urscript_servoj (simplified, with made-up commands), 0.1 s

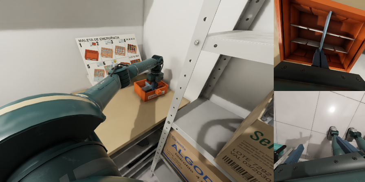R joints -58 4 8 81 -158 25 -39, -104 -300 478, -1 0 -100, -31 95 0, 110. L joints 81 36 -73 37 -103 91 -106, 609 417 900, 0 0 -100, 96 -26 0, 2. Torso joints 370. Base. Head 46 35. Camera 91 63 1315, 57 58 -58, 72 -70 0
right: servoj([-1.0149, 0.0672, 0.1479, 1.4154, -2.7599, 0.4418, -0.6885])
right: rq_move(0)
left: servoj([1.4093, 0.6282, -1.2761, 0.6409, -1.8038, 1.5858, -1.8470])
left: rq_move(251)
set_torso([0.370])
set_base([0.000, 0.000, 0.0000])
set_head([0.7987, 0.6181])

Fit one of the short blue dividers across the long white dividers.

left: servoj([1.3827, 0.6225, -1.2780, 0.6299, -1.8036, 1.5535, -1.8524])
left: rq_move(255)
set_base([0.000, 0.000, 0.0004])
set_head([0.7959, 0.6181])
